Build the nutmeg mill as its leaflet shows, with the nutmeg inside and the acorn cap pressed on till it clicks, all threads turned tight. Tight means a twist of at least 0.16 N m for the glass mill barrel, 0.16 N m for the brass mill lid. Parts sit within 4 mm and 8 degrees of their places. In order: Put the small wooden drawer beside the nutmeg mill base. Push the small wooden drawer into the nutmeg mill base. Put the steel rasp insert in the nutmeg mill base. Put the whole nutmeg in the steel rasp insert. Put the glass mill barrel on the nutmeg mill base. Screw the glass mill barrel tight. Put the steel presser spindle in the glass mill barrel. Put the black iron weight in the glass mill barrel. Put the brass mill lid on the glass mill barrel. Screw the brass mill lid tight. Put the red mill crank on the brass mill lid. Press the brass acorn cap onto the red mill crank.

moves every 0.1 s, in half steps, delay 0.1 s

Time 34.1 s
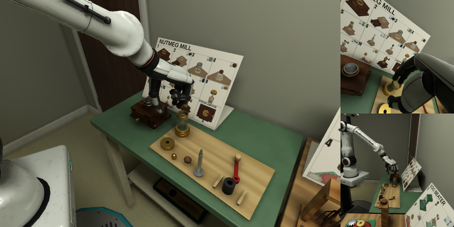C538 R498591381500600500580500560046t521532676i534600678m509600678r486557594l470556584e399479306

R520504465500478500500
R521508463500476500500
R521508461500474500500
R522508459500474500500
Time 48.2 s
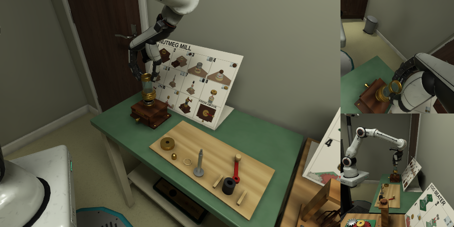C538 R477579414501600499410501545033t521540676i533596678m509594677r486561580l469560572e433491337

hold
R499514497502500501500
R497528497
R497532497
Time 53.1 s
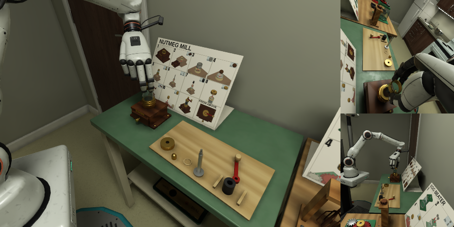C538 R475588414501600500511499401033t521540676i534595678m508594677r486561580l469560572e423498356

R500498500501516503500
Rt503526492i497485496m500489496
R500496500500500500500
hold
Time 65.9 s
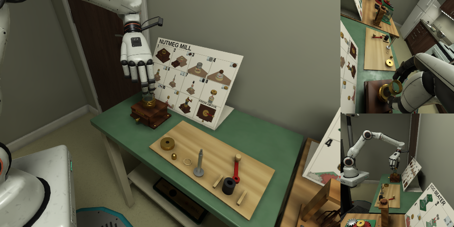C538 R476589414500600499531499405050t521531677i534602678m509602678r486557593l470556585e420495354

R499496493501400498500
R499496493499396497500
R499496493501400498500
R498496495501402498500
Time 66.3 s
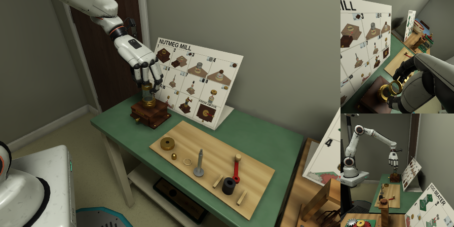C538 R476589413500600499589499454050t521531677i534602678m509602678r486557594l470556585e410484335

R501498494501406498500
R501498494503418499500
R501498494503426499500
R501496494503436499500
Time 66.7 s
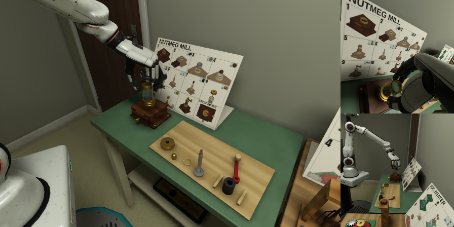C538 R475589413500600499597500522050t521531677i534602678m509602678r486557594l470556585e404480317

R502496496504452500500
R503496497504464502500
R502498496502470501500
R502496496502470501500
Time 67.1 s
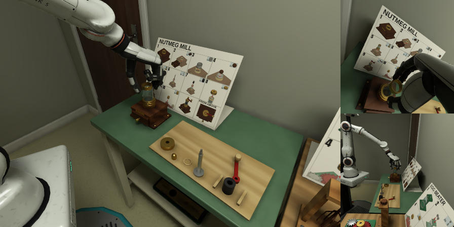C538 R475589413500600500581500558050t521531677i534602678m509602678r486557594l470556585e402479310

R502496496502468501500
R503498497502468501500
R503500497502470501500
R501498498502470501500
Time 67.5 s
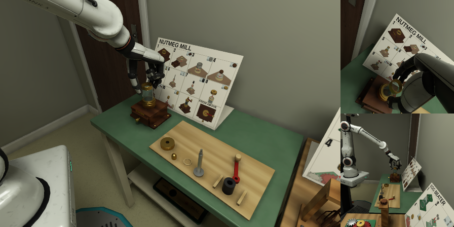C538 R476589413501600500565500576050t521531677i534602678m509602678r486557594l470556585e402479310

R501498498502470501500
R501498498502470501500
R501498498502470501500
R501498498499470502500
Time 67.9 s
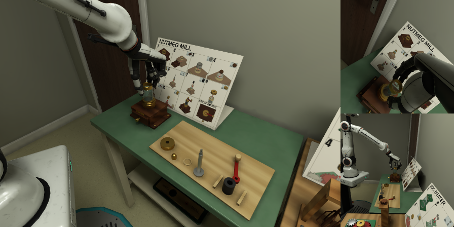C538 R476589413501600500545499589050t521531677i534602678m509602678r486557594l470556585e403479311

R501498498499468502500
R503498499502460501500
R503498499502452501500
R502498501501448503500
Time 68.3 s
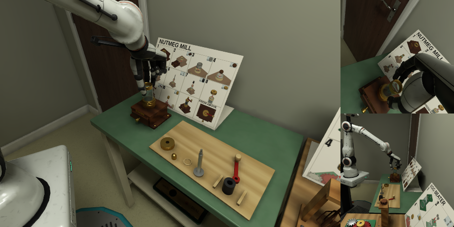C538 R476589413501600500521499598050t521531677i534602678m509602678r486557594l470556585e407480314

R500498500501442503500
R503500499499428502500
R503500499498416504500
R503500499498406504500
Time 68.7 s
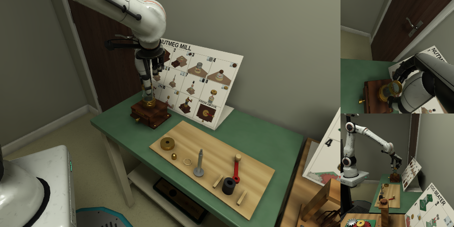C538 R476588413502600501474499597050t521531677i534602678m509602678r486557594l470556585e417482321

R502500501497406503500
R500500500497420503500
R500500500497438503500
R501500498497464503500
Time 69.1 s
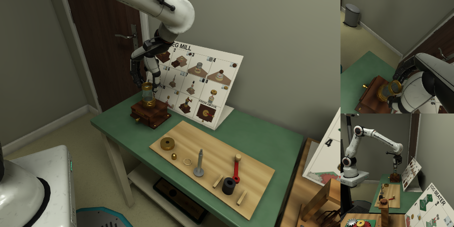C538 R477588414501600502419499558050t521531677i534602678m509602678r486557594l470556585e432490334

R499500497
hold
hold
Rt500503500i500497500m500497500
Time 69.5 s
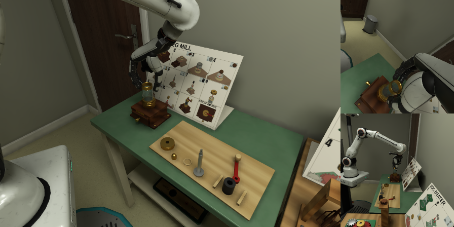C538 R477588414500600501411499545050t521531677i534602678m509602678r486557594l470556585e435493338

Rt500509500i500492500m500491500
Rt500501500i500499500m500499500
Rt500509498i500496499m500496498r500500498l500500498
Rt501519495i499491498m500492497r500500496l500500496
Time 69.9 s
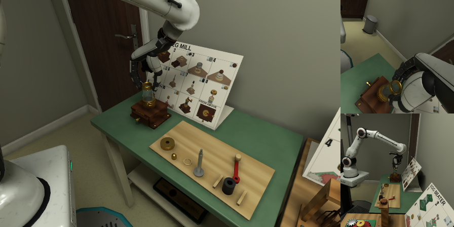C538 R477589414499600501411499545039t522536677i534598678m509596678r486557594l470556585e435493338

Rt503532491i498484496m499484495r500500496l501500496
Rt503530490i498484496m499485495r500500496l501501496
Rt503530490i498484496r500500496l501501496
R499498497500504500500r500501496
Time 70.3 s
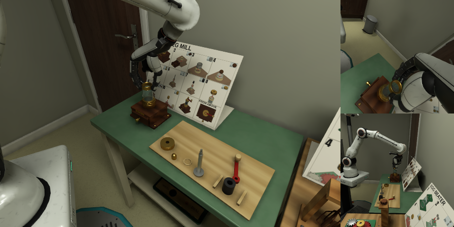C538 R477589414499600501411499545033t522540676i534596678m508594677r486557589l470556581e435493338

R497498497500524500500i498484496r500501496l500501497
R497496497500550500500r500501496l500501497
R496498494501576498500
R496498494501592498500r500501496l500501497
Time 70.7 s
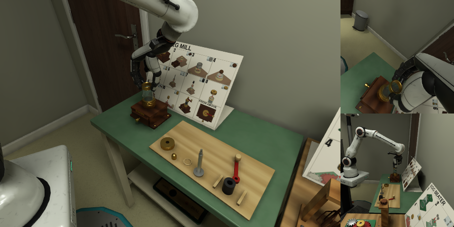C538 R477589414499600500421499561033t521540676i534596678m508594677r486558584l470557576e432490335

R496498494503594499500
R496498494503592497500
R496498494503576497500r499502499l500501498
R495498496502562496500
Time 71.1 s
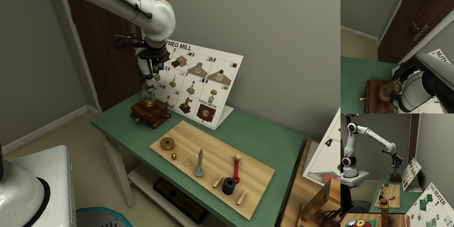C538 R477589413499600500479500598033t521540676i534595678m508594677r486558581l469558573e417482321

R495500496502554496500
R495500496502550496500t504529491r500502499
R497500497499544497500
R497500497499534497500
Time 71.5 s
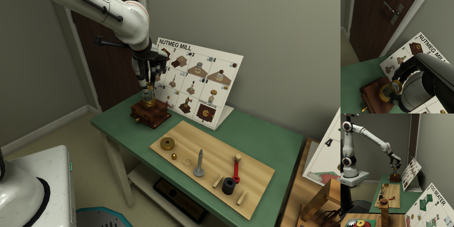C538 R476589413500600501522499597033t521541676i534596678m508594677r486560580l469559572e407480314

R497500497501530498500
R498500495500530500500
R498500495498530499500
R497500497499530497500
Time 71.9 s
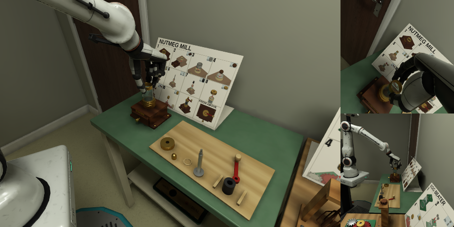C538 R476589413500600501546499589033t521541676i534596678m508594677r486561579l469559572e403479311

R497500497499530497500
R497500497498530499500
R497500497498530499500t504527491
R498500495498532499500
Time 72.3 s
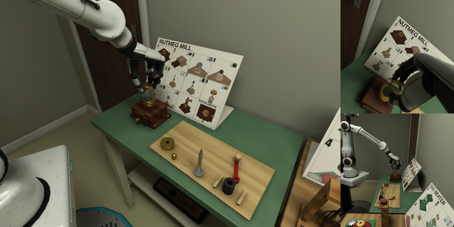C538 R476589413500600501565499576033t521541676i534596678m508594677r486561579l469559572e402479310

R498500495498532499500
R499500497498530499500
R499500497500532500500
R497500497500542500500t503528491
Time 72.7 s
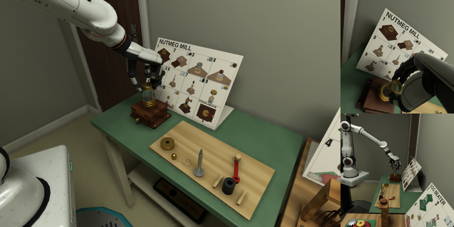C538 R476589413500600501581499559033t522541676i534596678m508594677r486561579l469559572e402479310

R499500497498556499500
R499500497498564499500
R499500497498576499500
R498500499498588499500
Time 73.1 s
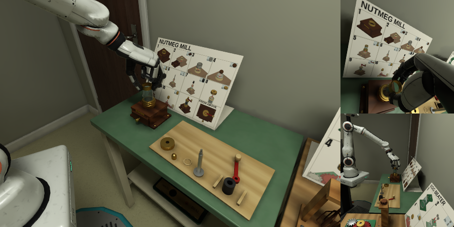C538 R475589413500600501598499522033t522541676i534596678m508594677r486561579l469559572e404480315

R500498500498594499500
R500498500497596501500
R502498501497598503500t501528491
R502498501497600503500m500488496
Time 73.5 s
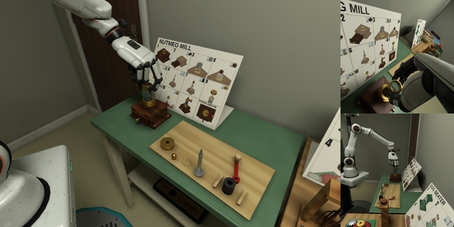C538 R475589413501600501588499453033t523540676i534596678m508594677r486561579l469559572e410484334

R500498500499590502500
R500498500499570502500
R501498498499554502500t505527492i497486496
R499498497499540502500t506526492
